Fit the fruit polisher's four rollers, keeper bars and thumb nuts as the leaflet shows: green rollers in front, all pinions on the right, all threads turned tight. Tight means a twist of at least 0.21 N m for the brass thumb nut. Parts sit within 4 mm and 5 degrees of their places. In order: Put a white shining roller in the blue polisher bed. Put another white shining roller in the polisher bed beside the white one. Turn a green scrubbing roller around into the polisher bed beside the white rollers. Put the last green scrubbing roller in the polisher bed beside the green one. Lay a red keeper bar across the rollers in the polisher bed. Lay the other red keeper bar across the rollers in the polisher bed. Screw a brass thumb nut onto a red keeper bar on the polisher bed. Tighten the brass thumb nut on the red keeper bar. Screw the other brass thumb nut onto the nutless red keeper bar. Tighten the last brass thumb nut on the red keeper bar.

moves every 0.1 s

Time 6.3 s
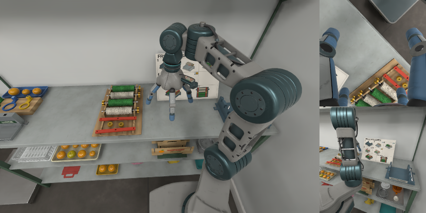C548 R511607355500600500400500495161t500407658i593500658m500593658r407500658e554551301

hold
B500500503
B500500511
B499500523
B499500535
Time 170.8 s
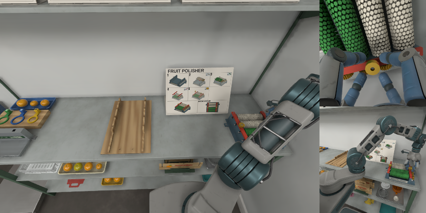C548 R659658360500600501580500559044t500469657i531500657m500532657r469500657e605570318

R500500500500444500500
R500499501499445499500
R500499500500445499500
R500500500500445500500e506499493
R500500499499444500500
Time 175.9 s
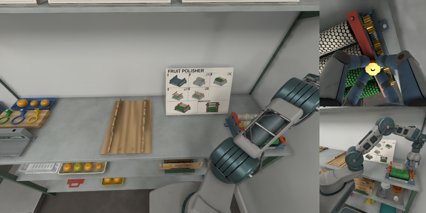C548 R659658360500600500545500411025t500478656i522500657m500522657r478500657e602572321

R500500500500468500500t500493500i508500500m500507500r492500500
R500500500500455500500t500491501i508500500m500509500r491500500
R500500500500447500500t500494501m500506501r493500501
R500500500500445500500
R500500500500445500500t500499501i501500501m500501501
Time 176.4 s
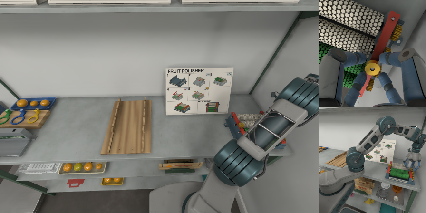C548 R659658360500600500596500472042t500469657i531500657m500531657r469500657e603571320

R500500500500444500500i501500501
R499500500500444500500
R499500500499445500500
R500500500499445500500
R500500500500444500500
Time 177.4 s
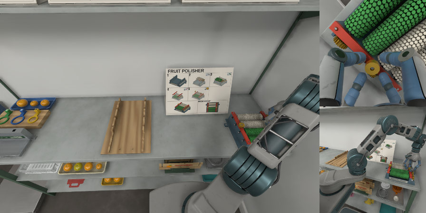C548 R659658361500600501480500598044t500469658i532500658m500531658r469500657e607570316

R500500500500445500500e506501493
R499500500500445499500
R500500500500444499500
R499499500499457500500
R500500500499479500500
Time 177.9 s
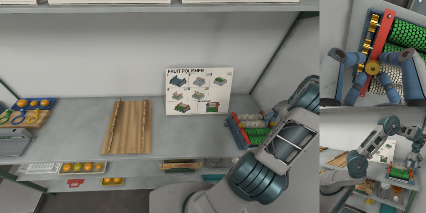C548 R659658360500600500408500540044t500469658i532500658m500531658r469500657e609571313

R500500500
R500500500
hold
Rt500512500i488500500m500488500r512500500
Rt500507498i490500497m500490497r509500497
Rt500504500i496500500m500496500r504500500
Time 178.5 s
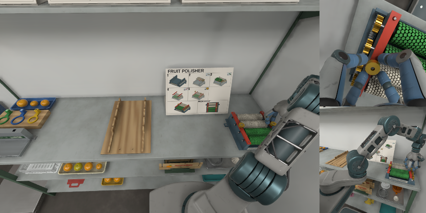C548 R659658361500600500407500536029t500476658i525500658m500524657r475500657e609571313

Rt500504500i495500500m500495500r504500500
Rt500503501i502500501m500498501r502500501
Rt500505500m500496500
Rt500505498i492500497m500493497r506500498
Rt500512494i481500491m500483491r516500492
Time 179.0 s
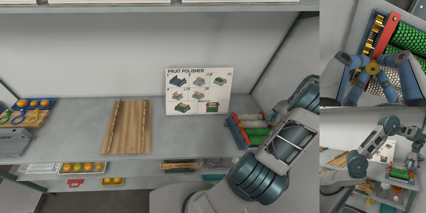C548 R659658360500600500407500536024t500478658i522500657m500521657r479500657e609571313

R499500500500507500500t500513493i479500490m500481490r518500491
R499500500501520500500t500511494i484500492m500483491r515500492
R499499500501534500500t500510495i486500493m500485492r513500493
R500499500500546500500i485500493r514500493
R500499500500553501500t500512494i482500491m500482490r517500491
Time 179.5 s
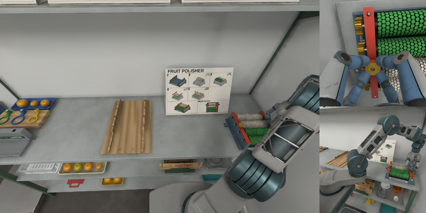C548 R659658360500600500440500580023t500479657i521500657m500520657r480500656e608570314

R499499500500556501500t500514493i479500490m500479489r520500490
R499499500500556500500t500515492i478500488m500478487r521500488
R499499500500556500500m500477487
R499499500500556500500
R499499501500555501500i478500488
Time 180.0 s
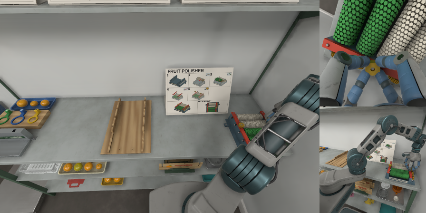C548 R659658360500600500538500593022t500479657i521500657m500520657r480500656e606570317

R499499501500555500500t500515492i477500488m499476487r522500488
R499499500500556500500
R499499500501556500500
R499499501501555500500
R499499501500555500500
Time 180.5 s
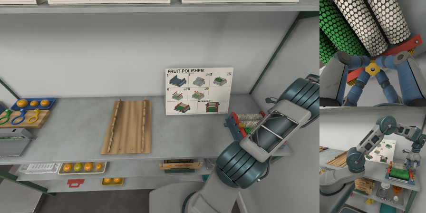C548 R659658360500600500599500516022t500480656i521500657m500520657r480500656e604571319

R499499501500556501500
R499499501500556500500
R499499501500555500500i477500487m499476486r522500487
R499499501501555500500
R500499501501556500500
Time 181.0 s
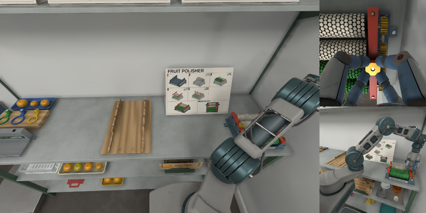C548 R659658360500600500565500424022t500480656i521500657m500520657r480500656e602572321

R500499501500544500500m499475486
R500499501500522500500t500516492m499475485r523500487
Rm499475485
Rm499475485
Rm499475485
R500499501500498500500t500508496i488500494m499487493r512500494
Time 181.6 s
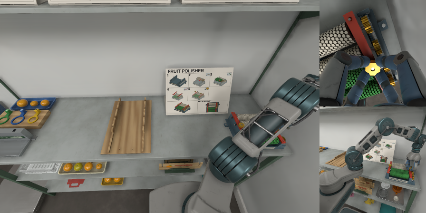C548 R659658360500600500539500408022t500480656i521500657m500520657r480500656e601573322

R500499501500496500500t500499500i501500500m500500501r501500500
R500499501500490500500t500498500i502500500m500502500r498500500e503497497
R500499501500480500500t500496500i504500500m500504500r496500500
R500500500500467500500t500491500i508500500m500508499r491500500
R500500500500455500500i508500500m500509499r490500500
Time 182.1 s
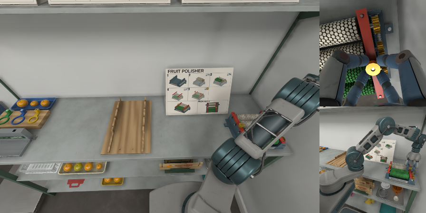C548 R659658360500600500563500423031t500475657i525500657m500525657r476500657e602572321

R500500500500447500500m500507500r493500500
R501500499500445500500t500498501r497500501
R500500500500444500500t500499501m500501501
R500500500500444500500
R500500500500444500500
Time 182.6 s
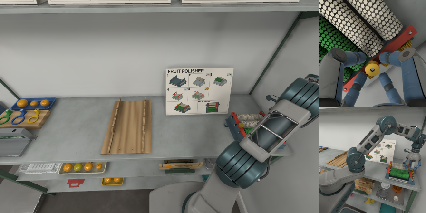C548 R659658361500600500599500512044t500469658i531500657m500532657r469500658e604571319

R500500500500445500500
R500500500500445500500
R500500500500444500500
R499500500500444500500
R499500500500445499500
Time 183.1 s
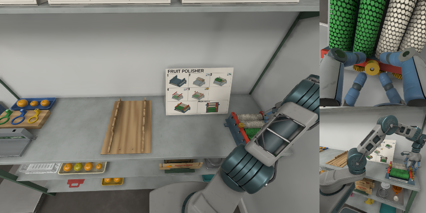C548 R659658361500600501541499591044t500469658i531500657m500532658r469500658e606571317

R500499500500445499500
R500499500499444500500
R500500500499444500500
R500500500500445500500
R500500500500445499500
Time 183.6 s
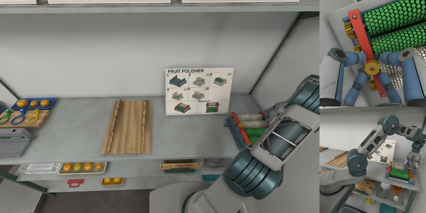C548 R659658361500600500443500582044t500469658i531500657m500532658r469500658e608571315

R500500500500444499500
R500500500500457500500
R500500499500479500500
R500500500
hold
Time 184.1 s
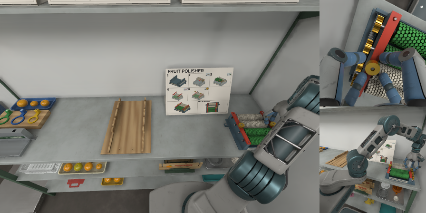C548 R659658360500600500406500535044t500469658i531500657m500532658r469500658e609571314

hold
Rt500512500i489500501m500488500r512500500
R500500500500500500500
Rt500505500i492500500m500492500r505500500
Rt500507496i490500495m500489495r511500495
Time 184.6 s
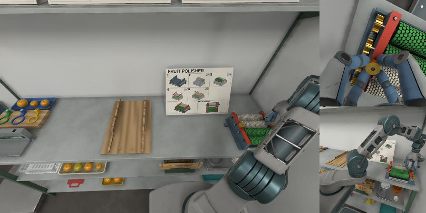C548 R659658361500600500406500535026t500478658i523500658m500522658r478500658e609571314

Rt500511494i484500491m500484491r516500491
Rt500511495i486500493m500486493r515500493
R500498500500507500500t500510495i485500492m500486492r515500492
R500498500500520500500t500512494i482500491m500483491r517500491
R500499500500535500500i482500490r518500491e499500499
